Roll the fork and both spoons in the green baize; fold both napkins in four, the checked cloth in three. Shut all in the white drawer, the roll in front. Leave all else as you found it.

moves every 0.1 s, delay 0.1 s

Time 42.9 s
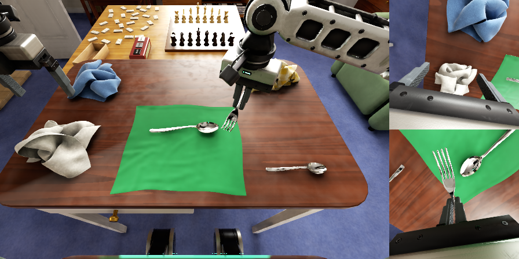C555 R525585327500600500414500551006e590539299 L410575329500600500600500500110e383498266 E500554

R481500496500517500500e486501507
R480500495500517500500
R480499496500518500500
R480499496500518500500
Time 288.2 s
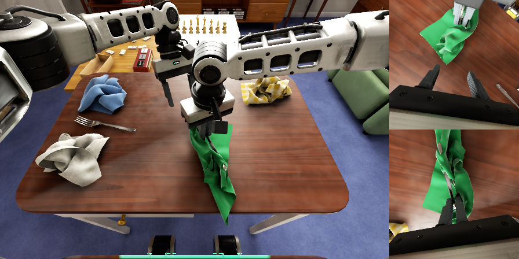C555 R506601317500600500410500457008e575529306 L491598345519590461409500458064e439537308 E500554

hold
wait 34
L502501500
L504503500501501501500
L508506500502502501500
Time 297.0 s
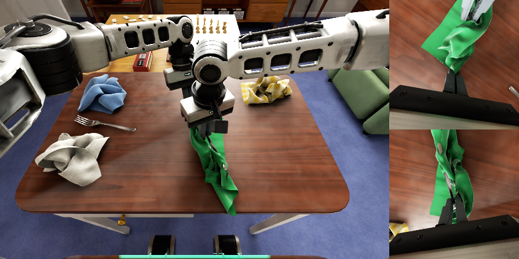C555 R506601317500600500410500457008e575529306 L496605345513594468407500463002e443538308 E500554

L495495504501500501500
L495495504
L494496504
L494496504501500500500
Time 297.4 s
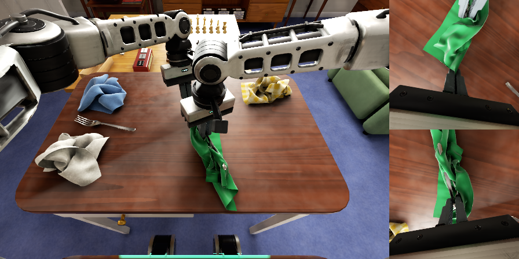C554 R506601318500600500410500457008e575529306 L494603346512594469407500463002e443537308 E500554

L494495504
L494495505502499500500
L495496505
L496496504501500501500
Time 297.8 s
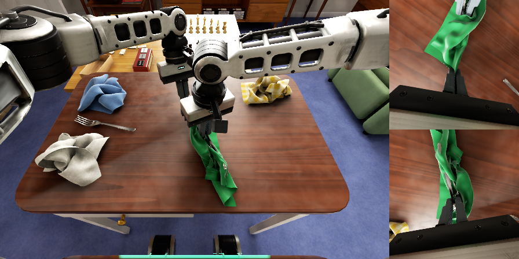C555 R506600318499600501409500458008e576529306 L492601347513595471407501462002e440536308 E500554

L496497504
hold
hold
hold
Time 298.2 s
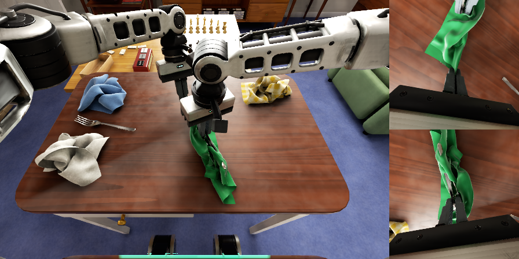C555 R506600318499600502409500458008e576529306 L491601348512595471407500463002e441536308 E500554

hold
hold
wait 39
L498498502500498500500
L497498501500496500500
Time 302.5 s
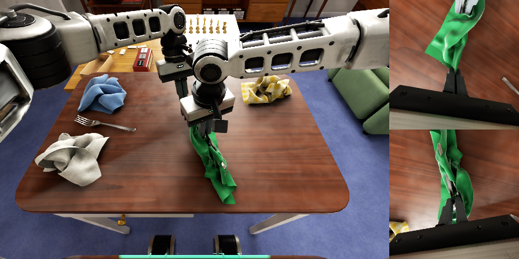C555 R506600318499600502409500458008e576529306 L491601348512595471407500463002e441536308 E500554

L496498500499494499500
L495498499499492499500
L494498499499491499500
L493498499498490499500
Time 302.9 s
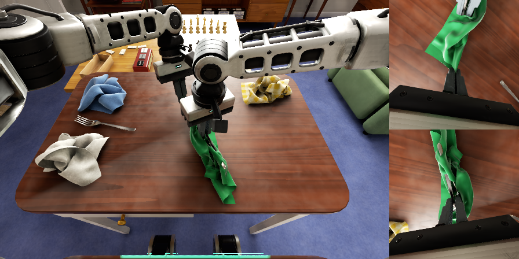C555 R506600318499600501409500458008e576529306 L490601347515594470411500455002e437536308 E500554

L493498498498489499500e486497499
L493498498498488499500e483496497
L494497498498489498500e485498498
L494498498498490498500
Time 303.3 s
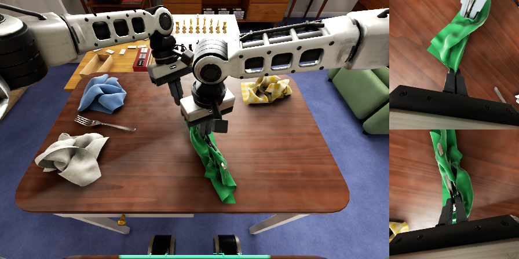C555 R506600318499600501410500457008e576529306 L487600345522593471420500440002e429535307 E500554

L494499497499490499500
L494499496499490499500
L494498497499490499500
L494498496499490499500
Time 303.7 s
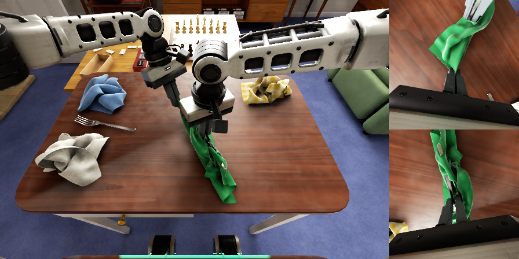C555 R506601318499600501410500457008e576529306 L485600343528592472429500430002e423535305 E500554

L494498496499490499500
L494498496499491499500
L495499496499491499500
L495499496499491499500
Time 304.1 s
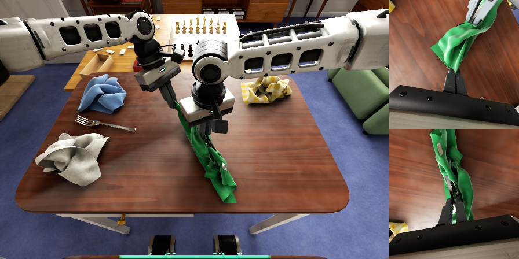C555 R506601318499600501410500457008e576529306 L483599341532591475439500421002e416535303 E500554

L495499497499491499500
L494499497499491499500
L494499497499492499500
L493499498499493499500
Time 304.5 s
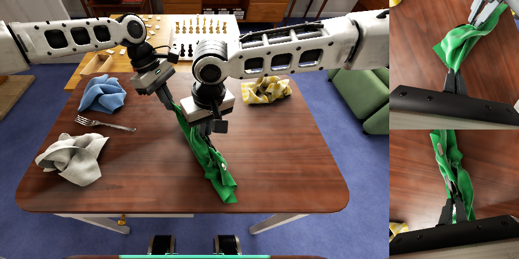C555 R506601317499600500410500457008e575529306 L482599340536591478448500414002e412535301 E500554

L493498499500494500500e491496496
L493498500500495500500e492495496
L494498500500496500500e494497497
L495500501500497500500e496499498
